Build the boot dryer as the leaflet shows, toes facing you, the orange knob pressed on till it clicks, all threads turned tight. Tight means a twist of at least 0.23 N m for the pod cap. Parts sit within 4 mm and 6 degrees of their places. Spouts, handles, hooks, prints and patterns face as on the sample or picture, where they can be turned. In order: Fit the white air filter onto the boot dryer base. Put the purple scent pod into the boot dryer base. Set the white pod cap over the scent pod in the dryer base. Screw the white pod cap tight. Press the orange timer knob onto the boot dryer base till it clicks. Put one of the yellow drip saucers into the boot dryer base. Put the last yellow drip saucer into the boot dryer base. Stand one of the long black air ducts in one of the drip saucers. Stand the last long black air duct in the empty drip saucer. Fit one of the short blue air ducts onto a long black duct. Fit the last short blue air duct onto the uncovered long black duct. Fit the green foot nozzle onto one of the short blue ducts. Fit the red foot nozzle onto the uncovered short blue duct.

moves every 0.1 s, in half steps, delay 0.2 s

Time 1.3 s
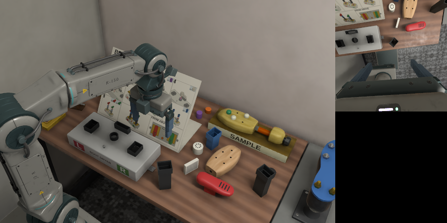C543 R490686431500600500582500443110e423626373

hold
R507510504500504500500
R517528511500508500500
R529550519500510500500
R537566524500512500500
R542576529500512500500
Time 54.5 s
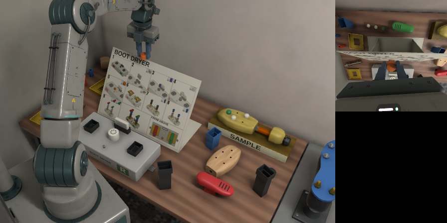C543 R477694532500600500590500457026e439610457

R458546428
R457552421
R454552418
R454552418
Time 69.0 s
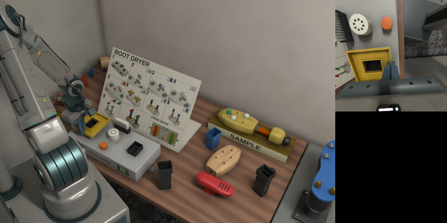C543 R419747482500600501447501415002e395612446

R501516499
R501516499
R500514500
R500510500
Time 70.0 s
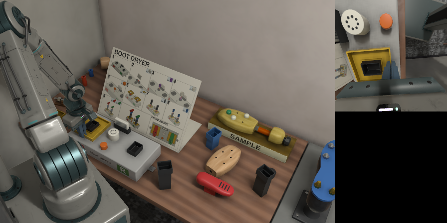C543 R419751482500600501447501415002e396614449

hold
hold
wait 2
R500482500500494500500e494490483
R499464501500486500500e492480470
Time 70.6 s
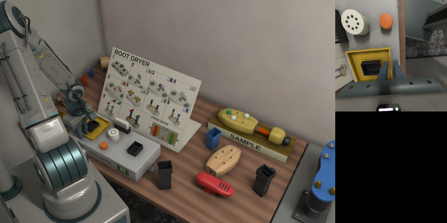C543 R419751482500600501447501415018e396614449

R493458504500474500500e496476469
R488464510500466500500e499480475
R478474520500464500500e495490482
R468484528500462500500e487500490
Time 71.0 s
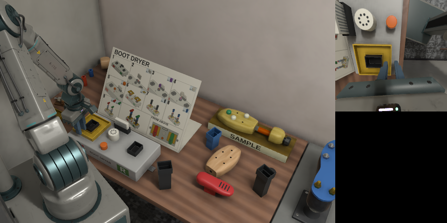C543 R417743483500600501462501407018e395610443

R464494532500462500500
R463504534500462500500
R463510534500462500500
R461512532500462500500
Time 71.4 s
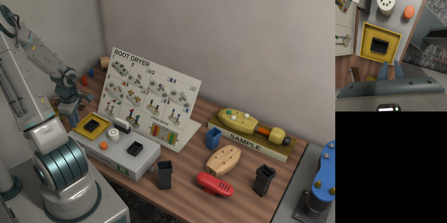C543 R410742490500600501490501401018e392611443

R461512532500462500500
R463512534500462500504
R466512533500464500500
R464512532500464500500
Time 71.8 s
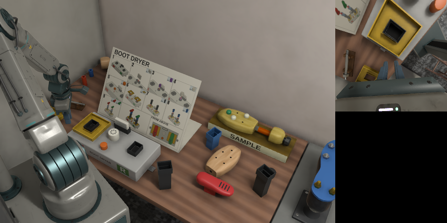C543 R402744497500600500519500402020e390615446

R464512532500462500500
R464512532500462500500
R466512533501462501500
R464512532500462503500
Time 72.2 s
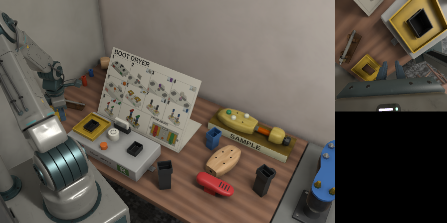C543 R394747504501600500546500411022e388620449

R468510528500464500500
R472508523500464500500
R475506520500462500500
R482506519500462500500e497516511
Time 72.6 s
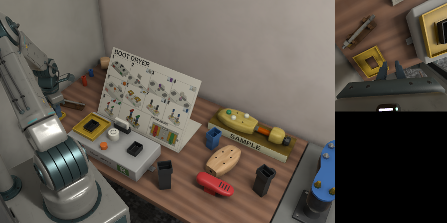C543 R387749510500600500569500427022e387624453

R486506515500462500500
R488504510500466500500
R494502503500478500500
R499500501
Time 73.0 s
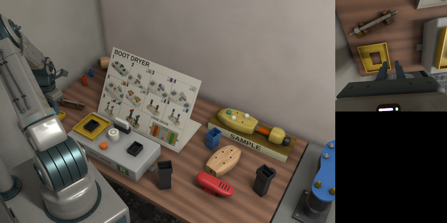C543 R383751514500600500586499449022e387626455

hold
hold
R499512501501502501500
R499524504501504501500
R497532506500504500500
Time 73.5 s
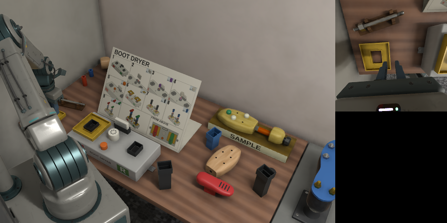C543 R383751514500600500588500452022e388627456

R497534506
R497538503500502500500
R500538503
R500534500500502500500
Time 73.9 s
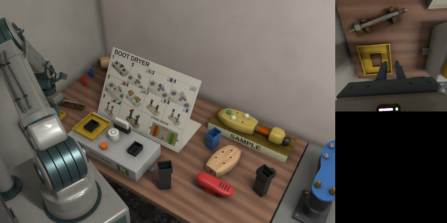C543 R382758515500600500587500450022e387633459

R500526500
R500516500
R501510501500500500479
R501506499
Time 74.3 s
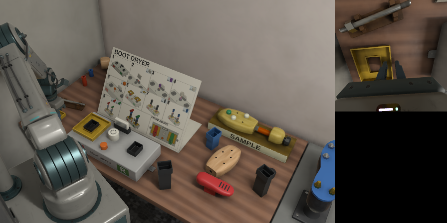C543 R382765515500600500586500449022e386637462

R501504499
hold
hold
hold
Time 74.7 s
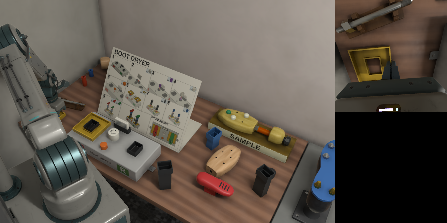C543 R382766515500600500586500449002e386637462

hold
R500478500
R503450497
R514424491
R528412482
R547416473e527428460
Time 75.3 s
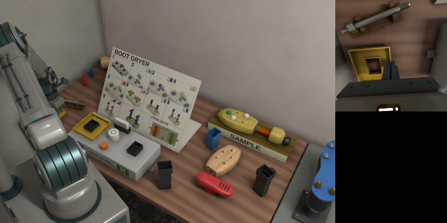C543 R383759515500600500586500449002e388630458

R566428463500502500500
R577444454
R585458451
R589472450
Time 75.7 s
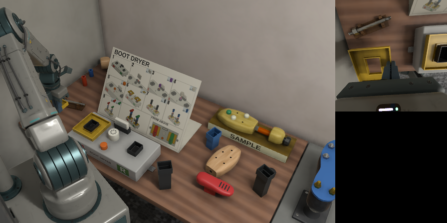C543 R394742509500600501586500449002e396615450

R592480447
R592484447
R592488447
R592490447
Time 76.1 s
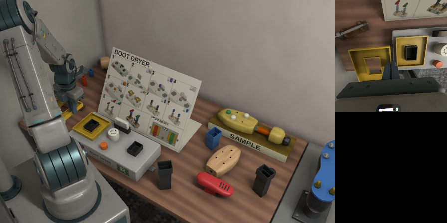C543 R414736497500600501586500449002e409605445

R593490445500502500500e550476482
R593488445
R593490445
R592490447
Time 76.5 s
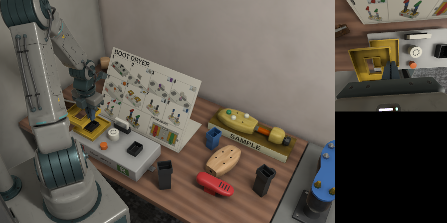C543 R434734486500600501585501448002e421599441

R593490448
R593490445499502499500
R593490445
R592494447
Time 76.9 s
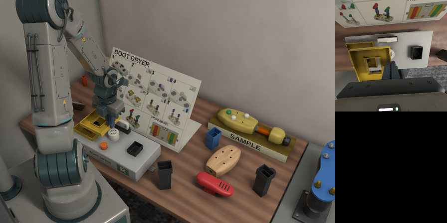C543 R455732474500600501585501448002e433596437

R591502448
R581522453
R567542461
R540548478
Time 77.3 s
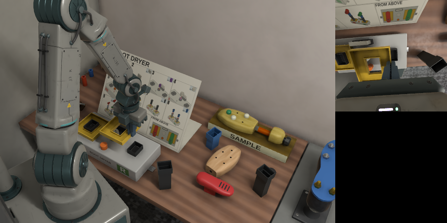C543 R474731463500600500585500447002e446596435

R518542490500502500500
R504524496
R500508500
hold
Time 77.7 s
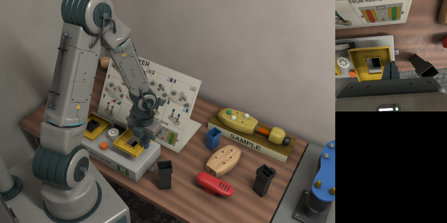C543 R482741458500600500585500447002e456600440

R500500500
hold
hold
R501504501
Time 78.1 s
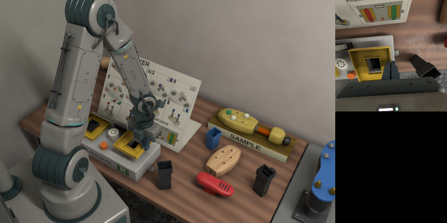C543 R482741458500600500585500447002e456601440

R503510503
R503514503
R503518500
R500516500
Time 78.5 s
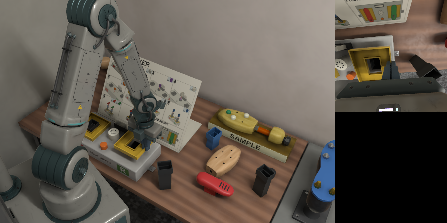C543 R482742458500600500585500447002e457601441

R500512500501498501500
R500512500
R500514500
R500514500
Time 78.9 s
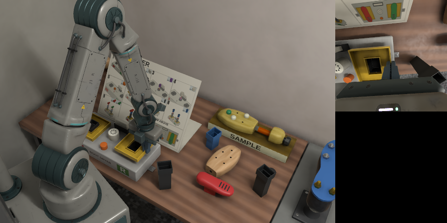C543 R483746459500600501585501447002e462604442

R500516500
R501516499
R500514500
R500510500
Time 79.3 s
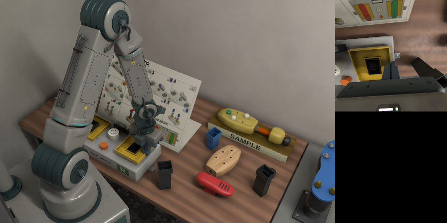C543 R483750458500600501585501447002e465606444

R499506499
R500504500
hold
hold
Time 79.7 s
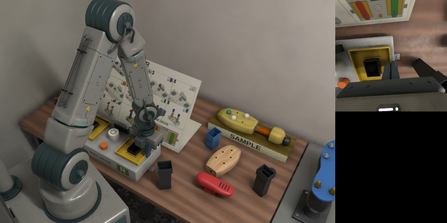C543 R483751459500600501585501447002e466607445

R500502500500500500516
hold
R500500500
hold
hold
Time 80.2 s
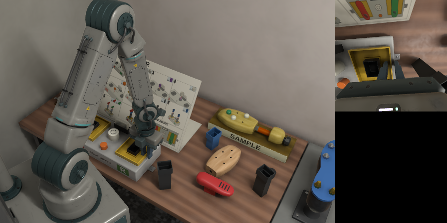C543 R483751459500600501585501447018e466607445

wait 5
R499500499
hold
hold
hold
R503480500500498500500
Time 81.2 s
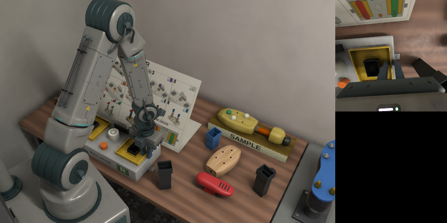C543 R483751458500600501585501447018e466607445

R513460498500492500500e463474484
R544460489500482500500e485478478
R576472484500474500500e522490474
R596480478500470500500
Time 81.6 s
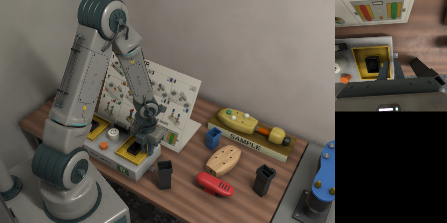C543 R486745458500600501588501453018e462603441

R600482476500468500500
R600484476500470500500
R600486476500470500500
R600486476500470500500
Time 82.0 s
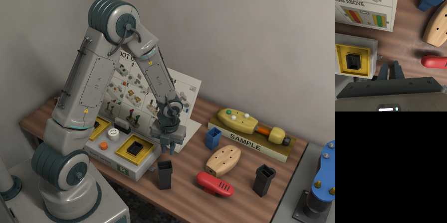C543 R508741453499600501597501475018e472604435

R598484478499470499540
R598484478499470499540
R600484479501468499532
R601484478501468499500
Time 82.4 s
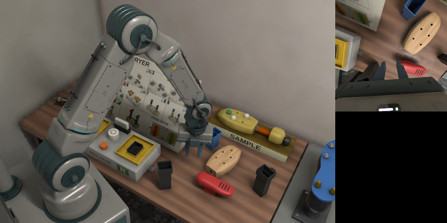C543 R530737448499600500600501497058e483607429

R601484475500470500500
R600484476500470500500
R600484476501470499500e546532480
R600484476501470499500
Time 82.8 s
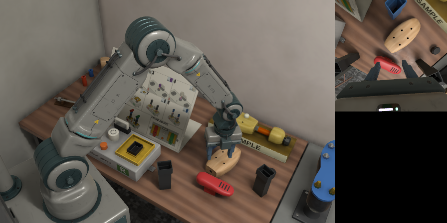C543 R549734443499600500598501518062e491611425

R598486478501470499500
R596486478501470499500
R586488479500470500500
R565490484500470500500
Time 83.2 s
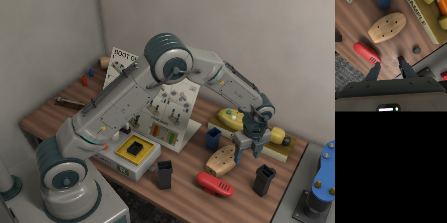C543 R571731438499600500592500540062e501618420

R546492492501472499500
R524496495500482497500
R507498498
hold
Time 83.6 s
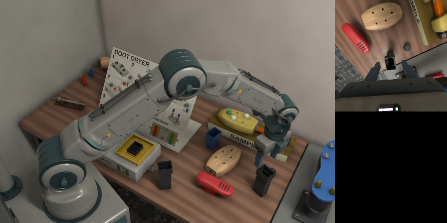C543 R584729435500600500580500559062e510627415

hold
R501512493
R501522484500498500500
R501534482
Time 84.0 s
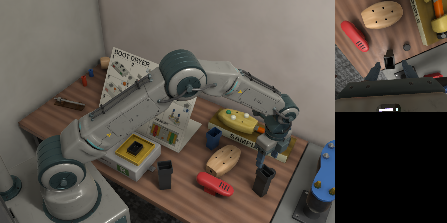C543 R584729434500600500580500560062e510627415

R502540486
R501540493
R500538497
R499534501
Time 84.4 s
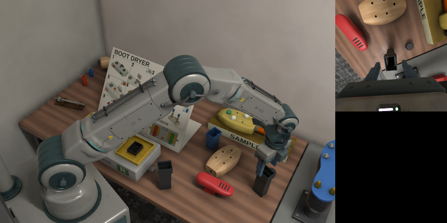C543 R584737431500600500580500560062e513631414

R499530501
R500522500
R500514500500500500471
R500506497
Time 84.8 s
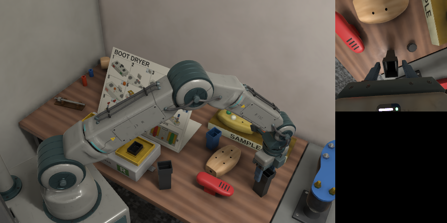C543 R584744432500600500580500560062e515634414

R500504500
R500502500
hold
R500502500500500500494
hold
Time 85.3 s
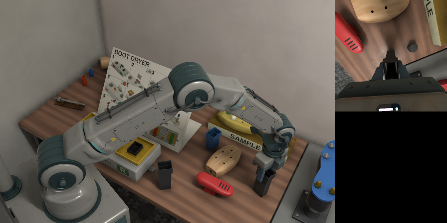C543 R584745431500600500580500560037e515635414

R499502501
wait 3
R500478500500504500500
R496452502500508500500
R482430510500516500500
R464422524500522500500
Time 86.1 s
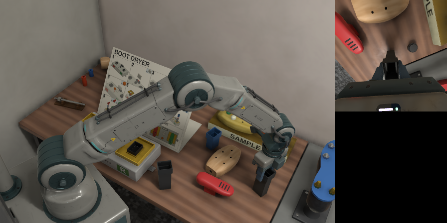C543 R584742432500600500581500559037e513632414

R443432537500524500500e444436527
R425448544499526501500
R414466548499526501500
R408478548500526500500
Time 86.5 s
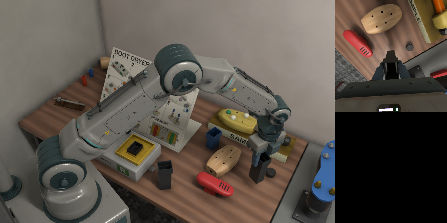C543 R575727437501600500589499545037e502618419

R406484544501526501500
R405486542500526503500
R403490541499526501500
R402490539499526501500
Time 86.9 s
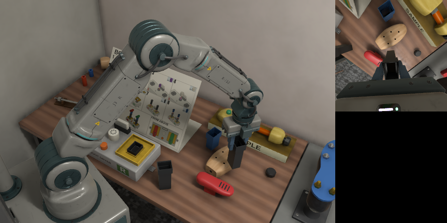C543 R555722447500600500597500526037e488608424

R402488537500526500500
R400488532500526500500
R399488528500524500500
R400488527499524501500
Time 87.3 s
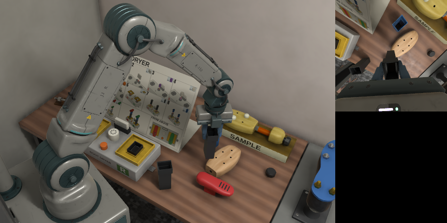C543 R533720456500600500600500506037e474600426

R399490522499526501500
R397490521500526500500
R396488517500526500500
R397488515501526501500
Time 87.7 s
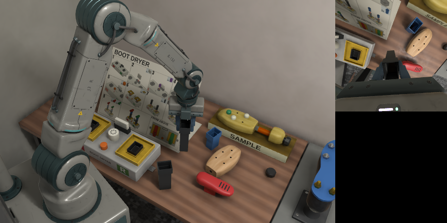C543 R511718461500600500599500487037e460594425

R394490513500526503500
R397490510499526501500
R403496507500526500500
R414506504500526500500
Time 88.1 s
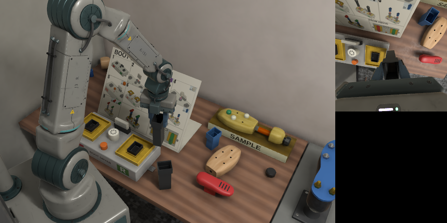C543 R491716464500600500596500470037e451591422

R442520500499526501500
R469530501500524503500
R489522500501516501500
hold
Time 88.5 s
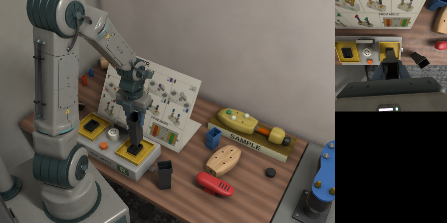C543 R472718465500600500587500450037e444589421

R501500499500500500500
R500500500
hold
R501504499
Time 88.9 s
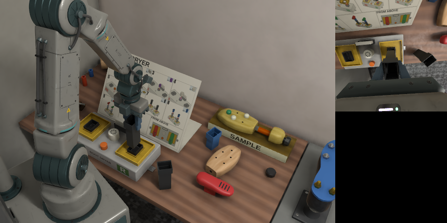C543 R471720465500600500585500447037e444590422

R503510500
R503516500e498506517
R503518500501500499500
R500516500
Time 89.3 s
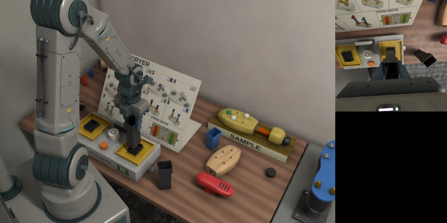C543 R472721465500600500585500447037e444590424

R500512500
R500512500
R500514500
R501516499
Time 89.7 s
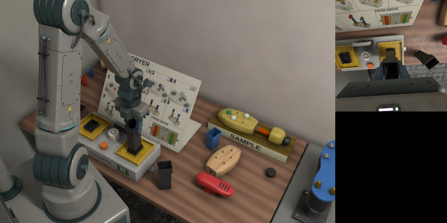C543 R472725465500600501585500447037e445592427

R501516499
R500524500
R500528500
R500528500
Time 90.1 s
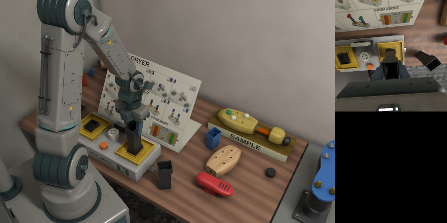C543 R472727465500600501585500447037e446593429

R500526500
R500526500
R500526497
R500520497
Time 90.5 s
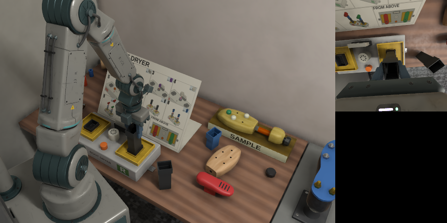C543 R472730465500600501585500447037e447594432

R500512497
R500510497
hold
hold
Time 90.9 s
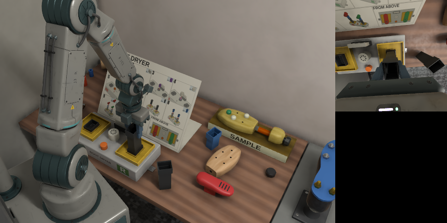C543 R472730465500600501585500447037e447594431

R500506497500500500515
R501502499
R501498501
hold
R497498500
